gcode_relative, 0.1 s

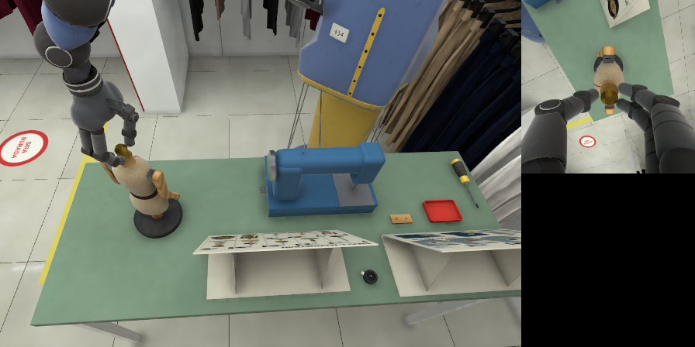R 897 -270 359, 0 -1 -100, 98 19 0, 30, tips 0 -27 177, 15 26 178, -15 26 178. Base. Camera 1094 238 904, -49 -30 -82, -55 83 3

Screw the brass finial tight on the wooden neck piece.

G91 G1 X0.3 Y-0.8 Z-0.1 A0.0 B0.0 C11.0 S30.5
